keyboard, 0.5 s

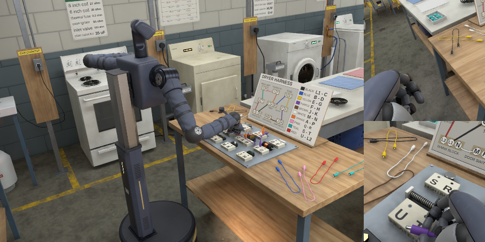R 229 839 1781, -35 87 34, 69 0 72, 0, tips 18 35 106, 19 56 108, 7 44 66, -10 41 59, -21 40 53. L -282 593 2293, 14 94 -31, -91 0 -42, 13, tips 17 -27 106, 18 -67 108, 6 -44 74, -10 -40 66, -21 -39 60. Base. Camera 865, -3 38 92, 100 8 0

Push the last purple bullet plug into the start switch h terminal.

R> d14 r87 s61 k14 q1 l14 x1 thumb 1 9 -6 index 2 -8 -6 middle 0 1 -1 ring 1 0 -1 little 0 1 -1
